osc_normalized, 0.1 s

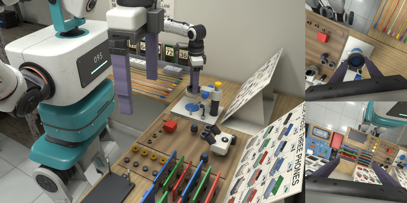R 383 -217 1256, 0 0 -100, 0 100 0, 128. L 400 374 936, 3 0 -100, -34 94 -1, 65. Base. Camera 551 -603 1503, -29 78 -55, 94 33 -2

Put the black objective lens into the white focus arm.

[0.000, 0.000, 0.000, 0.000, 0.000, 0.000, -1.00, 0.000, 0.004, 0.000, 0.000, 0.000, 0.000, 0.18, 0.000, 0.000, 0.000]
